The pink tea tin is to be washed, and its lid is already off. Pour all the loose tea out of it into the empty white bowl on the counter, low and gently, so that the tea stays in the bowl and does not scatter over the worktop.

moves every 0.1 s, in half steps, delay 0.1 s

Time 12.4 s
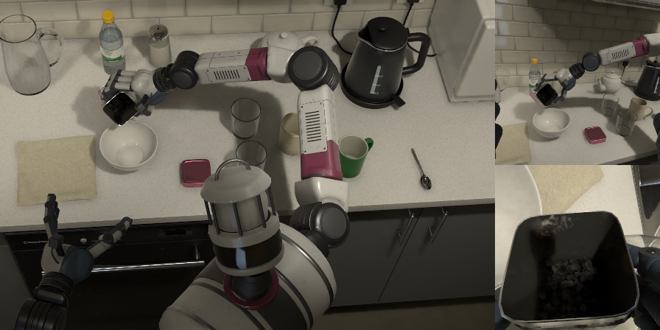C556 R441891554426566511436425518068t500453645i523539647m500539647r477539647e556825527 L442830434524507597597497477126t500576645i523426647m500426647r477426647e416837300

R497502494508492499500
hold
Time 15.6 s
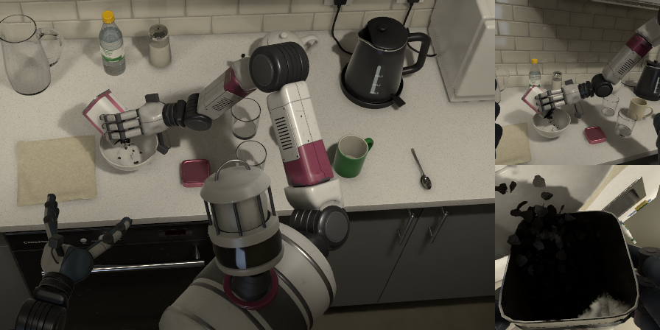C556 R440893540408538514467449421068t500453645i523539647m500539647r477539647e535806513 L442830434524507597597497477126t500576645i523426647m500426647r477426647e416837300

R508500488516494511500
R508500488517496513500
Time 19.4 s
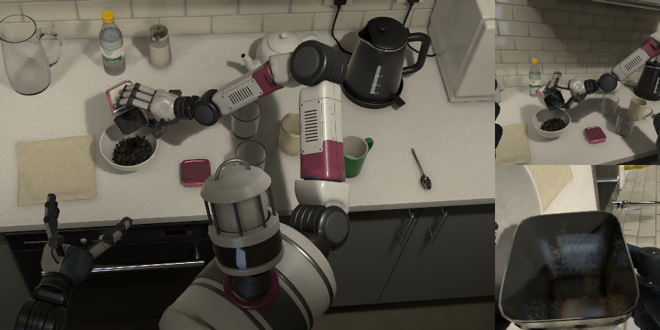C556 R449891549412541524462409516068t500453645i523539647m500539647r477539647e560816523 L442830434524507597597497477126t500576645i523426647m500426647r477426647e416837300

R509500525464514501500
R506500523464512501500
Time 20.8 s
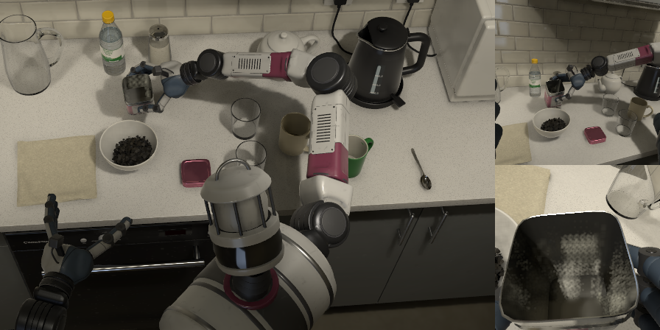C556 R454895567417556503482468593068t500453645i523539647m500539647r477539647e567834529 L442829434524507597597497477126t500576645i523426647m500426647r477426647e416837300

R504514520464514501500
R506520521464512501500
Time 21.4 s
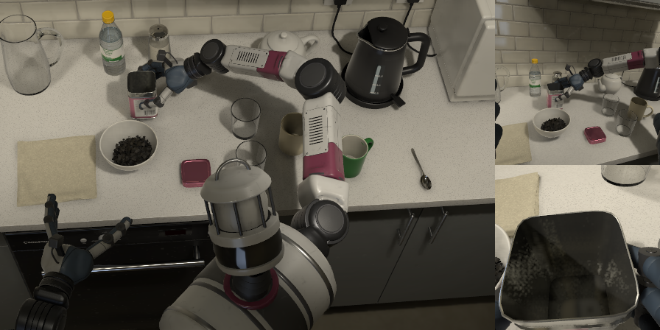C556 R456903573417556494492499600068t500453645i523539647m500539647r477539647e563840531 L442830434524507597597497477126t500576645i523426647m500426647r477426647e416837300

R503522504500502500500
R500508500
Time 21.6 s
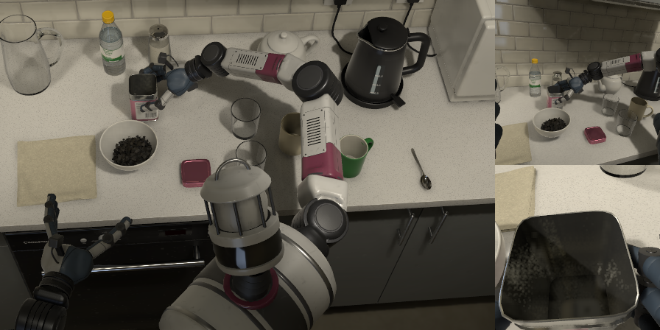C556 R456907574417556494493500600068t500453645i523539647m500539647r477539647e562844531 L442829434524507597597497477126t500576645i523426647m500426647r477426647e416837300

hold
hold
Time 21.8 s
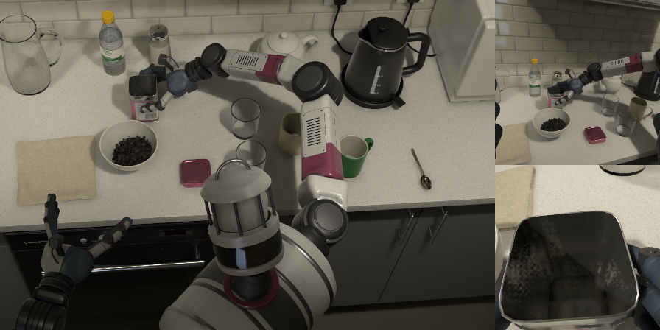C556 R456907574417556495493500600068t500453645i523539647m500539647r477539647e562844531 L442829434524507597597497477126t500576645i523426647m500426647r477426647e416837300

Rt500511499i500494499m500494499r500494499
Rt500501500i500499500m500499500r500500501
Rt500499500i500502500m500502500r500502500
Rt500498500i500503500m500503500r500503500
Rt500497500i500504500m500504500r500504500
R500498500t500492500i500510500m500510500r500510500
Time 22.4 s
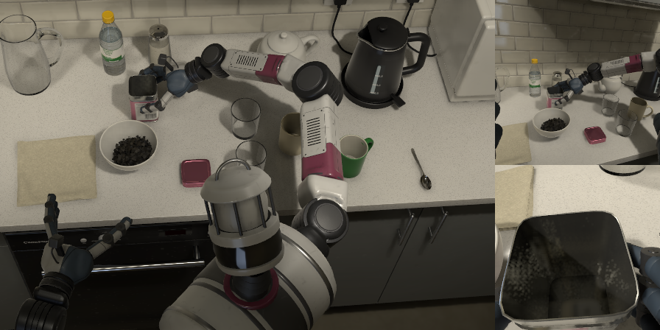C556 R456907574417556495493499600074t500451645i523542647m500542647r477542647e562844531 L442830434524507597597497477126t500576645i523426647m500426647r477426647e416837300

R506490501t500484500i500518500m500518500r500517500
R512478500t500487500i500517499m500517499r500517499
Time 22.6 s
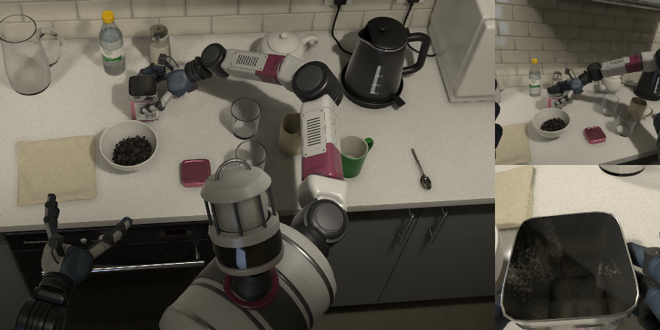C556 R456907574417556495493499600087t500445645i523550647m500550647r477550647e562843531 L442830434524507597597497477126t500576645i523426647m500426647r477426647e416837300

R525456502t500492500i500511499m500511499
R537438503
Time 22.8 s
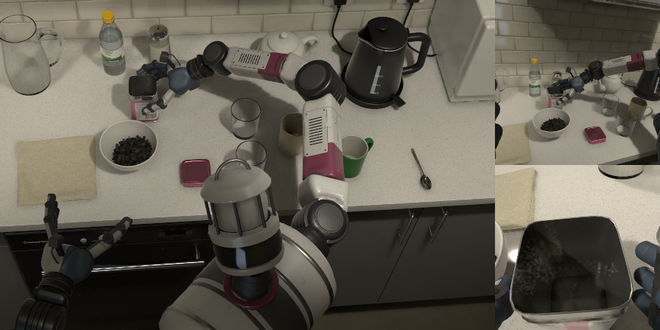C556 R459902574417556495493499600103t500438645i523559647m500559647r477559647e565841531 L442830434524507597597497476126t500576645i523426647m500426647r477426647e416837300

R549420503i500502500m500502500r500502500
R558412504
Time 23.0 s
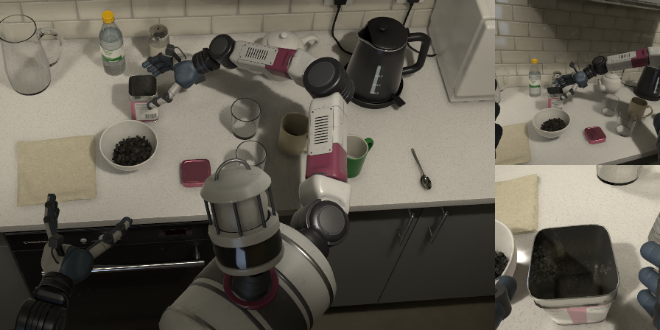C556 R464894574417556495494499600104t500438645i523560646m500560646r477561646e571836529 L442829434524507597597497476126t500576645i523426647m500426647r477426647e416837300

R562414505
R560424505
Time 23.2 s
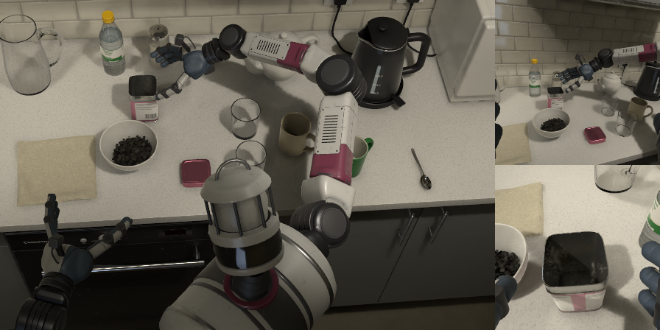C556 R469887575417556495494499600105t500438645i523561646m500561646r477561647e574834528 L442829434524507597597497476126t500576645i523426647m500426647r477426647e416837300

R547444504
R531464502
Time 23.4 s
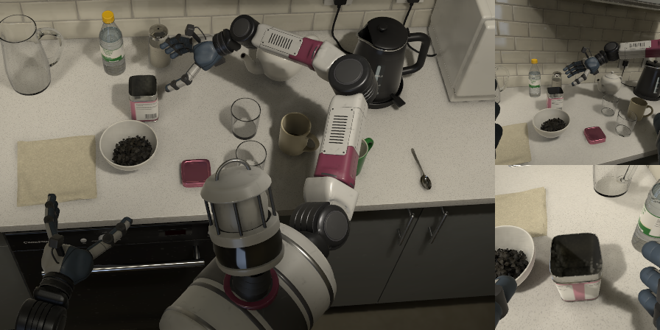C556 R476878575417556495494499600106t500438645i523561646m500561646r477561647e582830526 L442829434524507597597497476126t500576645i523426647m500426647r477426647e416837300

R514482501
hold
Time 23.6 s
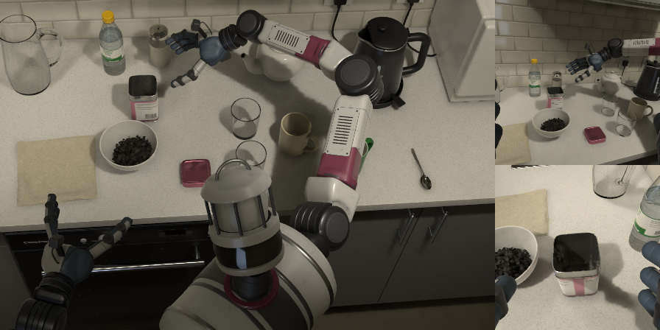C556 R478876575417556495493499600106t500438645i523561646m500561646r477561647e583830525 L442830434524507597597497476126t500576645i523426647m500426647r477426647e416837300

hold
hold
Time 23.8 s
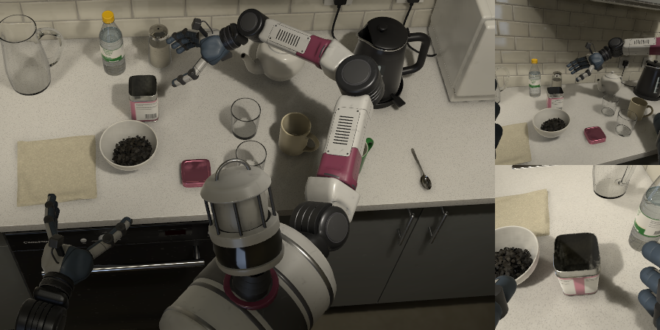C556 R478876575417556495493500600106t500438645i523561646m500561646r477561647e583830525 L442830434524507597597497476126t500576645i523426647m500426647r477426647e416837300

hold
hold
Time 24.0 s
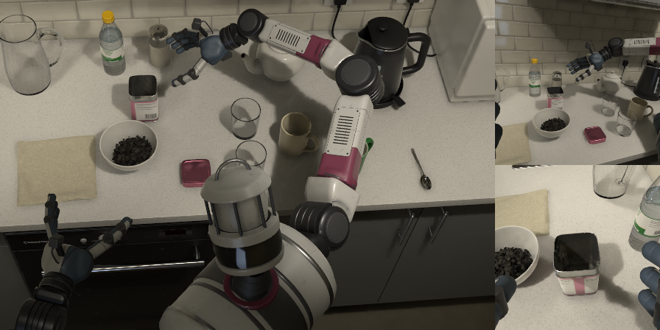C556 R478876575417556495493500600106t500438645i523561646m500561646r477561647e583830525 L442830434524507597597497476126t500576645i523426647m500426647r477426647e416837300

hold
hold
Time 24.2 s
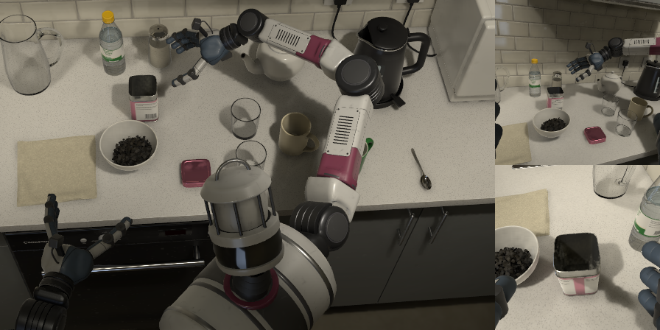C556 R478876575417556495493500600106t500438645i523561646m500561646r477561647e583830525 L442830434524507597597497476126t500576645i523426647m500426647r477426647e416837300

hold
hold
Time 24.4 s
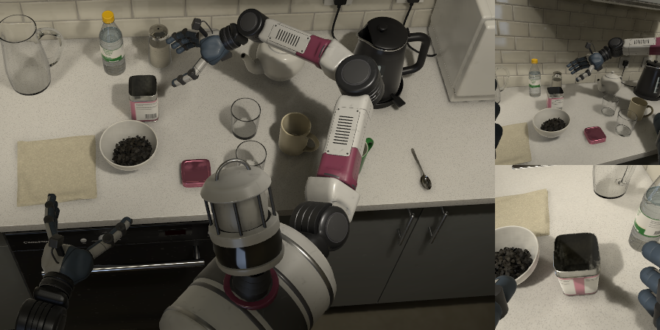C556 R478876575417556495493500600106t500438645i523561646m500561646r477561647e583830525 L442829434524507597597497477126t500576645i523426647m500426647r477426647e416837300

done
